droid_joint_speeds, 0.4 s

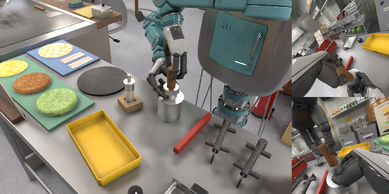R joints 28 40 -53 123 -165 32 -79, 439 -7 99, 5 90 -42, 100 -6 0, 20, tips 16 23 124, 16 72 125, 6 45 62. L joints 109 -7 -101 85 91 -113 162, 439 -2 178, 1 -1 -100, -28 -96 1, 23, tips 16 -28 124, 25 -66 125, 6 -65 124. Torso joints 290. Base. Camera 864 415 544, -48 -62 -62, -79 61 1

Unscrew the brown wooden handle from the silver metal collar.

[0.01, 0.00, 0.00, 0.00, 0.00, 0.01, 0.00, 0.94, 0.000, 0.000, 0.000, 0.000, 0.000, 0.000, 0.000, 0.000, 0.000, 0.26, -0.18, -0.39, -0.36, 0.66, 0.23, 0.31, 0.74, -0.011, 0.061, 0.018, 0.005, -0.034, 0.010, 0.000, -0.026, 0.009, -0.002, 0.000, 0.000, 0.000]
